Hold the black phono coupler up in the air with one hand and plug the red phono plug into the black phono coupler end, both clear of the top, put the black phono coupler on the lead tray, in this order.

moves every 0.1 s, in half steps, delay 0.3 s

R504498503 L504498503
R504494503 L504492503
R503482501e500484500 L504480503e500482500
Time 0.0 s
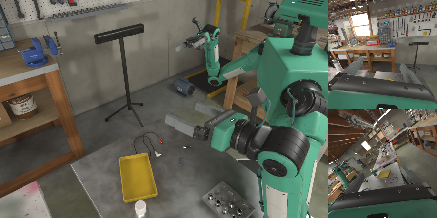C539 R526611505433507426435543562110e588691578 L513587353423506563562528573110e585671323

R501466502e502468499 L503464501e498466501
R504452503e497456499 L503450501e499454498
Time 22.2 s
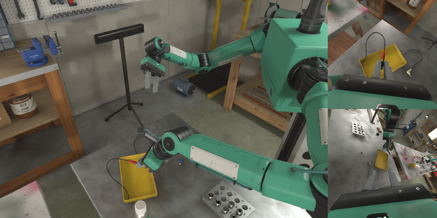C539 R489634450495551414435433463034e556653547 L479666379441577524538500592009e584605310

L503522501
L503508501
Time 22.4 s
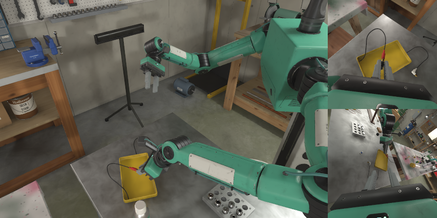C539 R489634450495551414435433463034e556653547 L479676379441577524538500592009e583607311

hold
hold
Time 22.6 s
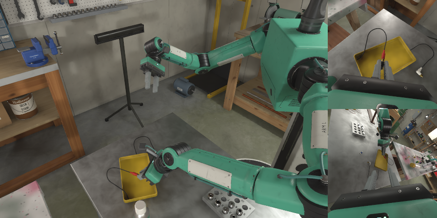C539 R489634450495551414435433463034e556653547 L479681379441577524538500592009e581609312

hold
L503512501
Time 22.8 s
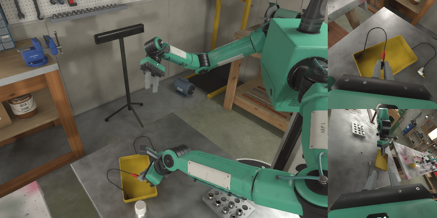C539 R489634450495551414435433463034e556653547 L479683379441577524538500592009e581609312

L503528501
L503528501
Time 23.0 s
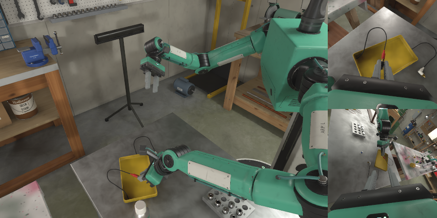C539 R489634450495551414435433463034e556653548 L479683379441577524538500592009e581609312

L502516504501500502515
L504508503
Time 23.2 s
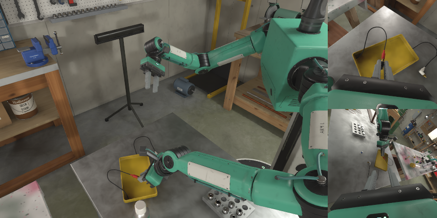C539 R489634451495551414435433463034e556653548 L479685379441577524538500592009e581610312

hold
L503500501
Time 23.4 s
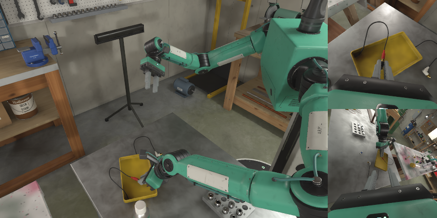C539 R489634450495551414435433463034e556653547 L479688379441577524538500592009e580611313

hold
hold
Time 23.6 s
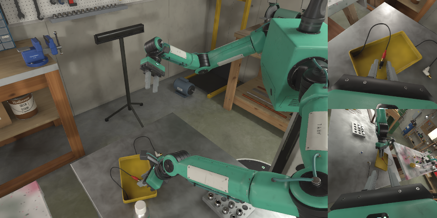C539 R489634451495551414435433463034e556653547 L479688379440576525538500592024e580611313

L506472499
L512444497e514478491
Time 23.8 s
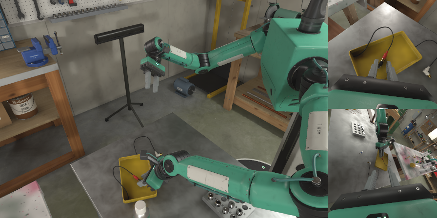C539 R489634451495551414435433463034e556653547 L479688379440576525538500592024e580611313

L522426494
L532422492
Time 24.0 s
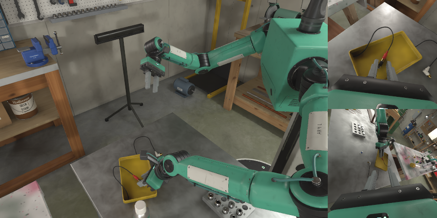C539 R489634450495551414435433463034e556653547 L479688379440576525538500592024e580611313

L540422486
L542424485
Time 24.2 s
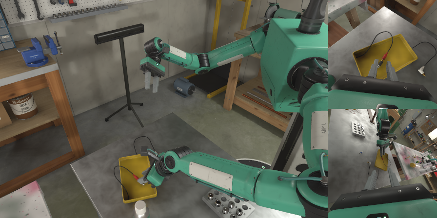C539 R489634450496551414435433463034e556653547 L480681378440576525538500592024e582609311

L536438488
L525454493
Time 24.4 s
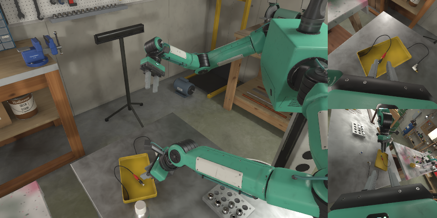C539 R489634450496551414435433463034e556653547 L484673377440576525538500592024e587607309

L514476498
hold
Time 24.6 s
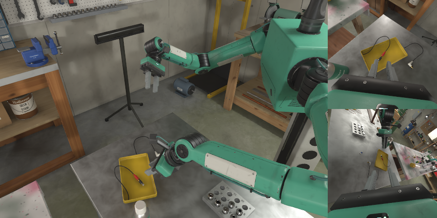C539 R489634450495551414435433463034e556653547 L488665375440576525538500593024e593605307

hold
hold
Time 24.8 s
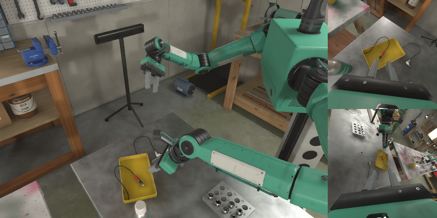C539 R489634450495551414435433463034e556653547 L491661374440576525538500592024e597605306

hold
hold
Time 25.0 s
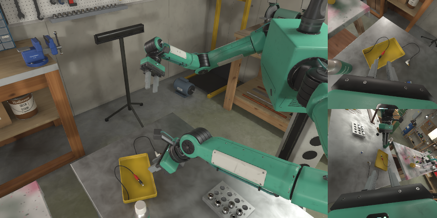C539 R489634450495551414435433463034e556653547 L491661374440576525538500592024e598605305

hold
hold
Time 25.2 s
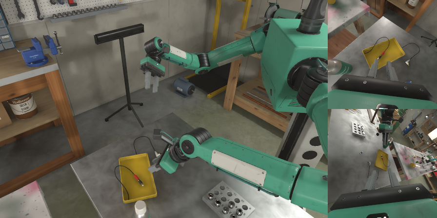C539 R489634450496551414435433463034e556653547 L491661374440576525538500592024e598605305

hold
hold
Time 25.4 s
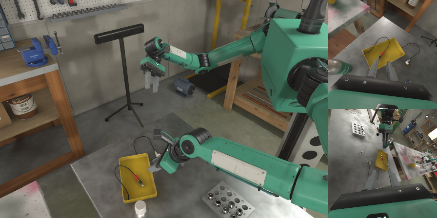C539 R489634450495551414435433463034e556653547 L491661374440576525538500592024e598605305

hold
hold
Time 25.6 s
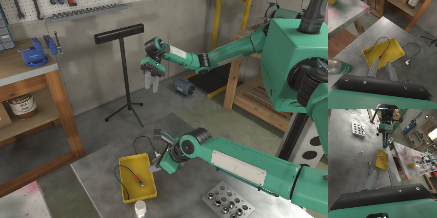C539 R489634450495551414435433463034e556653547 L491661374440576525538500592024e598605305

hold
hold
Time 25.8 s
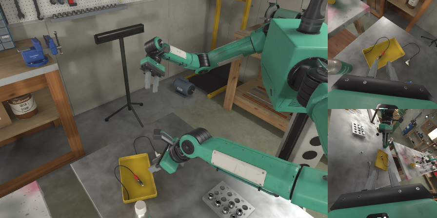C539 R489634450495551414435433463034e556653547 L491661374440576525538500592024e598605305

hold
hold
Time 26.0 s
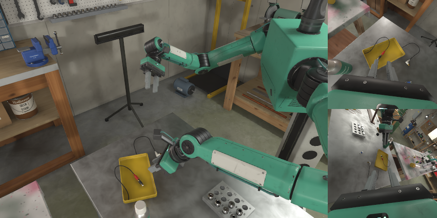C539 R489634450495551414435433463034e556653547 L491661374440576525538500592024e598605305

hold
hold
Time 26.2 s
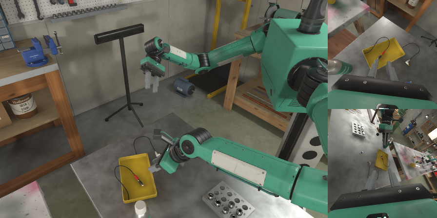C539 R489634450495551414435433463034e556653547 L491661374440576525538500592024e598605305

hold
hold
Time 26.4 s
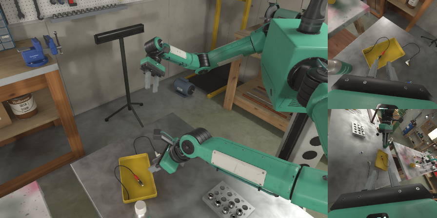C539 R489634450495551414435433463034e556653547 L491661374440576525538500592024e598605305

hold
hold
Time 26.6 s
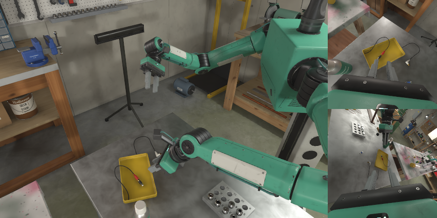C539 R489634450495551414435433463034e556653547 L491661374440576525538500592024e598605305

hold
hold
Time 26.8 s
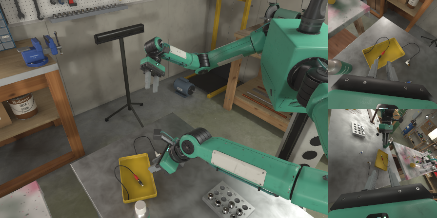C539 R489634450495551414435433463034e556653547 L491661374440576525538500592024e598605305

hold
hold
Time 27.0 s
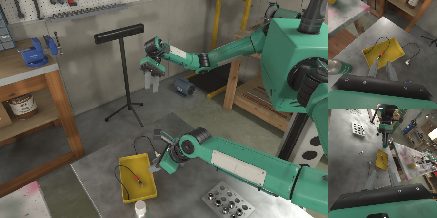C539 R489634450495551414435433463034e556653547 L491661374440576525538500592024e598605305

hold
hold
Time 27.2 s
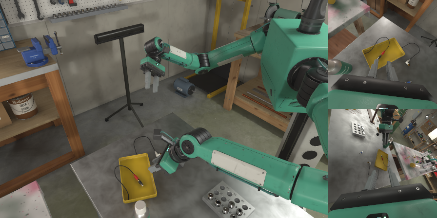C539 R489634450495551414435433463034e556653547 L491661374440576525538500592024e598605305

hold
hold
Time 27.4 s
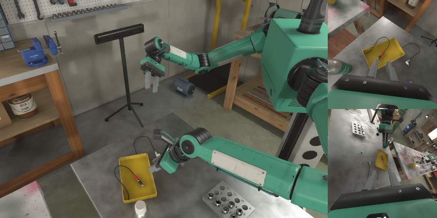C539 R489634450495551414435433463034e556653547 L491661374440576525538500592024e598605305

hold
hold
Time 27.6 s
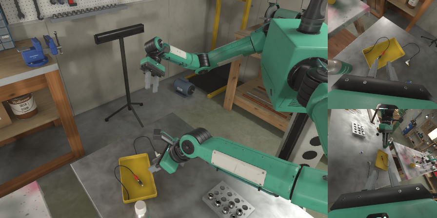C539 R489634450495551414435433463034e556653547 L491661374440576525538500592024e598605305

done
